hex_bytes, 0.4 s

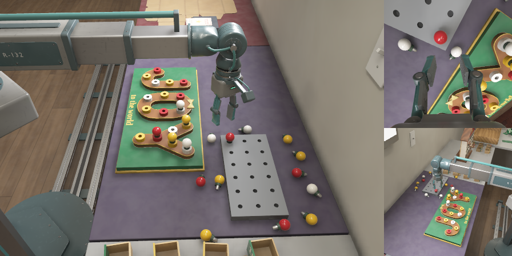R 90 596 678, -2 100 -9, -85 -7 -52, 39. Base. Camera 1457, 0 69 73, 100 0 0

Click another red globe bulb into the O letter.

8A07C089886676B7FE97C800800800
